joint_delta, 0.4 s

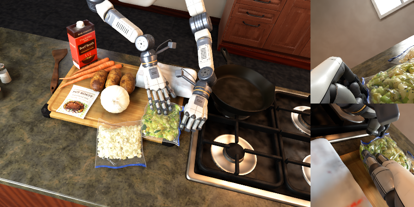R joints 62 -15 -94 48 -136 43 -127, 464 220 16, -8 13 -99, 86 50 0, 30, tips 56 104 74, 26 143 97, 4 154 102, -17 145 97, -40 123 85. L joints 33 31 -14 47 93 -23 -53, 633 328 43, 50 -20 -84, -86 -1 -51, 0, tips 21 -44 80, 19 -36 119, 6 -44 74, -10 -40 66, -22 -39 59. Torso joints 710. Camera 1151 276 741, -66 -7 -75, -21 97 10

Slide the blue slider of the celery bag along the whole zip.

R497491505473537510471497t500500500i500500500m500493507r496492509l500500500 L517490496478493509501500t500499500i499496502m500500500r500500501l500500501
